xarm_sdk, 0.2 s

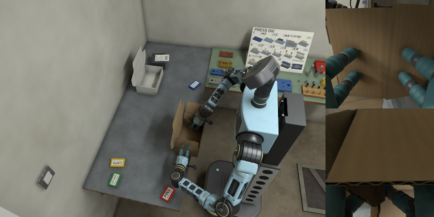R 364 -133 23, 37 -2 -93, 5 100 0, 0, tips 18 -7 128, 19 8 128, -19 4 128, -19 -10 131. L 372 89 91, -4 -97 -22, 1 22 -98, 55, tips 19 36 131, 19 -35 131, -19 -36 131, -19 35 131. Base. Camera 249 813 1462, 19 -58 -79, -97 -24 -6
right.set_servo_cartesian([364.4, -133.2, 22.8, 179.9, 21.7, 177.1])
right.set_gripper_position(0)
right.move_thumb(18.3, -6.9, 128.4)
right.move_index(18.6, 8.2, 128.3)
right.move_middle(-18.6, 4.1, 127.6)
right.move_ring(-18.6, -10.3, 130.9)
left.set_servo_cartesian([372.5, 88.9, 91.1, -102.8, 0.1, 177.4])
left.set_gripper_position(420)
left.move_thumb(18.5, 35.9, 131.0)
left.move_index(18.6, -35.5, 131.1)
left.move_middle(-18.6, -35.5, 130.9)
left.move_ring(-18.6, 35.0, 131.1)
base.move(0.0, 0.0, 0.0)

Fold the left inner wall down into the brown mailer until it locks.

right.set_servo_cartesian([363.6, -133.8, 12.6, 180.0, 20.9, 177.1])
right.move_thumb(18.4, -2.8, 126.7)
right.move_index(18.6, -0.3, 125.7)
right.move_middle(-18.6, -7.9, 121.6)
right.move_ring(-18.6, 5.0, 123.5)
left.set_servo_cartesian([373.3, 83.3, 88.8, -114.8, 0.1, 177.4])
left.set_gripper_position(416)
left.move_thumb(18.5, 36.3, 131.6)
left.move_index(18.6, -34.7, 131.1)
left.move_middle(-18.6, -35.4, 131.0)
left.move_ring(-18.6, 35.8, 130.5)
base.move(0.0, 0.1, 0.0)
